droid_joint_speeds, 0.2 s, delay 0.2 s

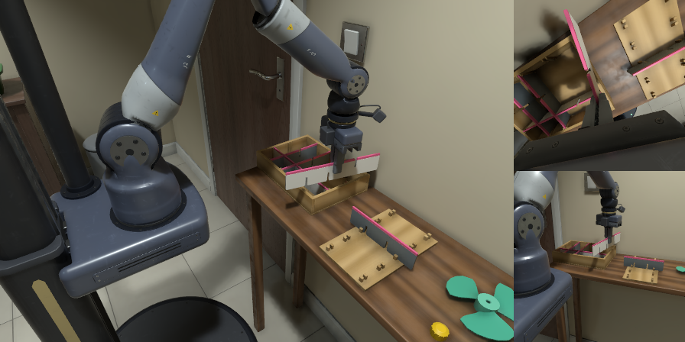R joints 15 40 89 0 50 -2, 498 -114 121, -1 0 -100, -21 -98 0, 3. Torso joints 552. Base. Camera -13 -619 590, 41 72 -56, 86 -51 -3

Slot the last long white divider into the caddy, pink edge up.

[-0.26, 0.04, -0.05, 0.03, 0.00, 1.51, 1.00, 0.000, 0.000, 0.000, 0.00]
